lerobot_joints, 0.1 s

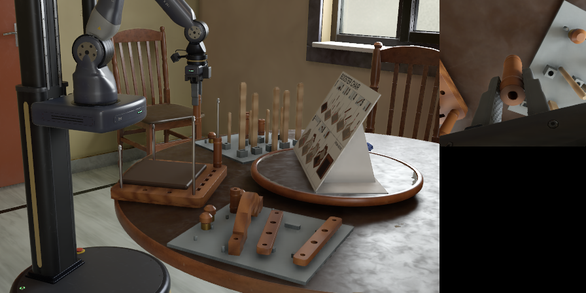R joints -17 27 111 1 42 7, 388 101 184, 0 1 -100, -16 99 1, 26. Torso joints 546. Base. Camera 1184 -1518 535, -39 88 -27, 91 40 1
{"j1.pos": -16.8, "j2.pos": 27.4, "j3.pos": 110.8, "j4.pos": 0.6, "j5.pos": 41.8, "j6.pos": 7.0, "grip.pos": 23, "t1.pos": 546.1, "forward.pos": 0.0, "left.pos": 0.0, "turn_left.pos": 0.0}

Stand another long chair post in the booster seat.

{"j1.pos": -8.9, "j2.pos": 22.7, "j3.pos": 113.8, "j4.pos": 0.0, "j5.pos": 43.7, "j6.pos": -0.5, "grip.pos": 1, "t1.pos": 546.1, "forward.pos": -0.1, "left.pos": -0.2, "turn_left.pos": 0.0}
